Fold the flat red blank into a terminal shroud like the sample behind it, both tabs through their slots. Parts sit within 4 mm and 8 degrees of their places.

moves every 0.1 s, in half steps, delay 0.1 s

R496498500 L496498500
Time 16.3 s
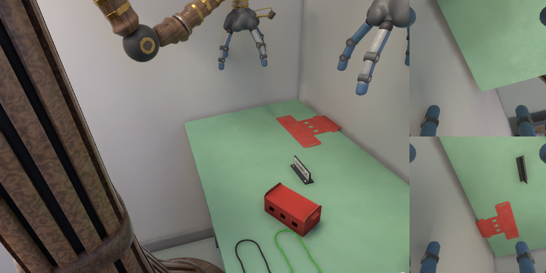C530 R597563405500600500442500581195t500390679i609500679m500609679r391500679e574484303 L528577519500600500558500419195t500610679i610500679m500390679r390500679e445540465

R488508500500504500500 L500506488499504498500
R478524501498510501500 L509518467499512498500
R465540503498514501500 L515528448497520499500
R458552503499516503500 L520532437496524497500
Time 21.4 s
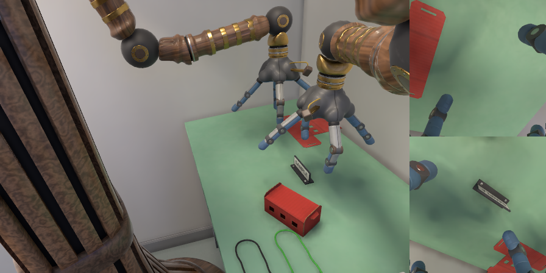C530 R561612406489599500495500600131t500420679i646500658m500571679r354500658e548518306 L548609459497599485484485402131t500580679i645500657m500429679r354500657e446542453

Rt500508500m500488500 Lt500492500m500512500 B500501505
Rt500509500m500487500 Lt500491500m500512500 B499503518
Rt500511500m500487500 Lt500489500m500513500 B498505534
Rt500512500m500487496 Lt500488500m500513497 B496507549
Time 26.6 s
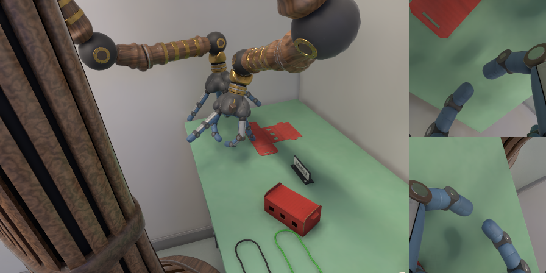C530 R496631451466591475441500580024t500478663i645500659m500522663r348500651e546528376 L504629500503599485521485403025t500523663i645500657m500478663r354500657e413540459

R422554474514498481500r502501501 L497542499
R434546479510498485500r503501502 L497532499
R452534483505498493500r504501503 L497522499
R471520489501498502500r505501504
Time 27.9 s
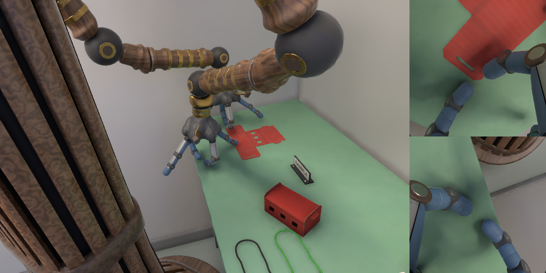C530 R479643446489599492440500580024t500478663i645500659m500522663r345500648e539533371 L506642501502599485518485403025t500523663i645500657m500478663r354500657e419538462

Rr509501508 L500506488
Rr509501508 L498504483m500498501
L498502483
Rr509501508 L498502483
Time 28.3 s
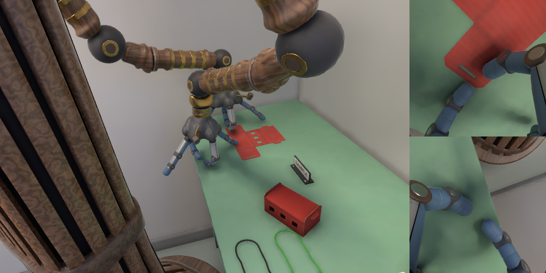C530 R479643446489599492440500580024t500478663i645500659m500522663r346500649e539533371 L508644500502599486518486403024t500523663i645500657m500478662r354500657e420537462

Rr508501507 L497498486
Rr508501507 L497492486m500502500
Rr508501506 L498486488m500504499
Rr507501506 L498478488m500507497
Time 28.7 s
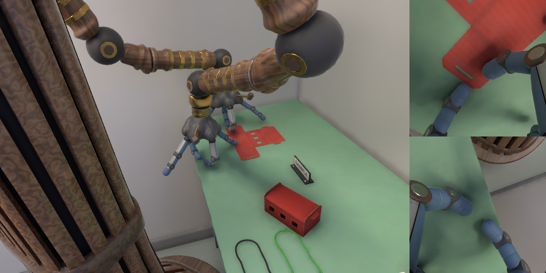C530 R479643446489599493441500581024t500478663i645500659m500522663r347500651e539533371 L508643498503599486518486403031t500523663i645500657m500472665r354500657e419538461

Rr507502506 L500470484497502499500m500509496
Rr507502506 L499468478m500511495
Rr506502505 L500470470496500500500m500512494
Rr506503505 L501474465493500499500m500513493
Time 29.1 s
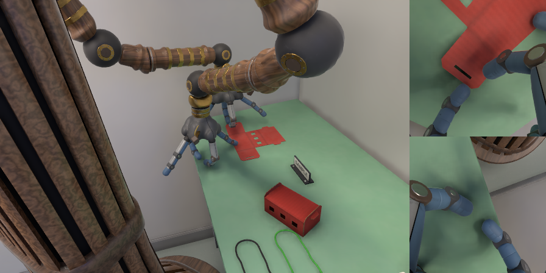C530 R479643446489599493441500581024t500478663i645500659m500522663r348499651e539533371 L508637496503599486517485403032t500523663i645500657m500471666r354500657e417539459

Rr505503504 L505480459490500499500m499514493
Rr505504504 L506488453490500499500m500512495
Rr504504503 L512496455491500500500m500505500
Rr504504503 L517500461490500499500m500498504
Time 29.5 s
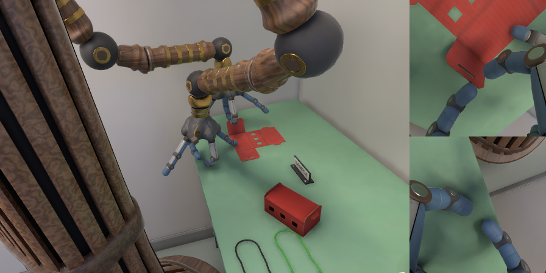C530 R479643446490599493441500581024t500478663i645500659m500522663r349499652e539533371 L510631489504598481517481403016t500523663i645500657m499487656r354500657e415540457

Rr504504503 L520504466492500498500m501494507
Rr504504502 L520506471493500499500m501493505
Rr503504502 L517512472m501493503
Rr503504502 L511522478497500499500m500494502
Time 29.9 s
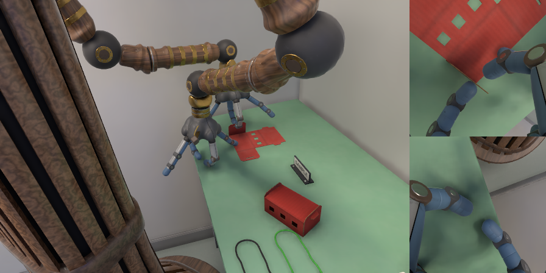C530 R479643446490599493442500581024t500478663i645500659m500522663r349500652e539533371 L514632481504597476517475405020t500523663i645500657m500483661r354500657e418539457

Rr503504501 L505526484
Rr502503501 L501522490
Rr502503501 L497512495
Rr502503501 L496504497
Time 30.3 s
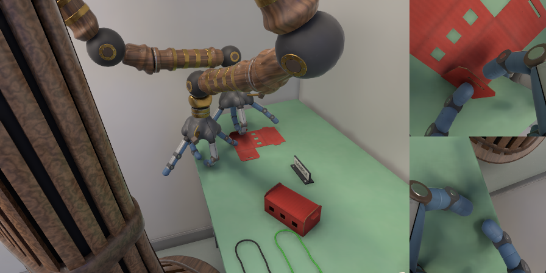C530 R479643446489599493442500581024t500478663i645500659m500522663r348500652e539533371 L516636477504597475517474405025t500523663i645500657m500478663r354500657e421538457

Rr502503501
Rr502503500
Rr502503500
Rr502503500
Rr501503500 L498500501
Rr501503500
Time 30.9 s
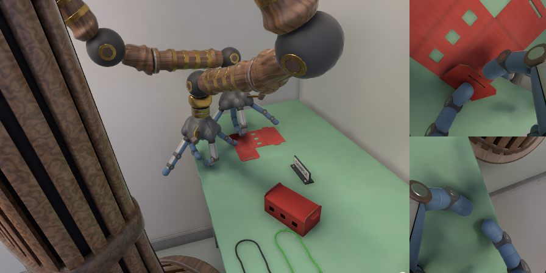C530 R479643446489599493442500581024t500478663i645500659m500522663r348500651e539533371 L516638477504597475517474405025t500523663i645500657m500477663r354500657e421538457

Rr501503500
Rr501503500
Rr501503500
Rr501503500
Rr501503500 L500492504
R497504499r502503500 L500476516500504500500
